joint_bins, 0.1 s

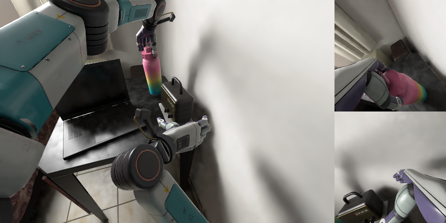R joints 30 -11 -68 118 -57 -104 125, 451 143 884, 81 46 -38, 50 -87 0, 93, tips 15 -23 116, 21 116 111, 4 118 115, -12 119 111, -29 114 89. L joints 118 31 -121 34 87 -73 62, 750 455 962, -1 -3 -100, -53 -85 3, 69, tips 16 -5 123, 21 -90 122, 5 -89 123, -12 -84 120, -28 -85 105. Torso joints 256. Camera 160 41 1170, 68 36 -64, 47 -88 0

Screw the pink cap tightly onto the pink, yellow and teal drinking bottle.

128 128 128 128 128 128 128 255 128 128 128 128 128 128 128 128 128 128 128 128 128 128 128 126 125 127 125 127 125 126 149 128 128 128 128 128 128 128 128 128 128 128 128 128 128 128 128
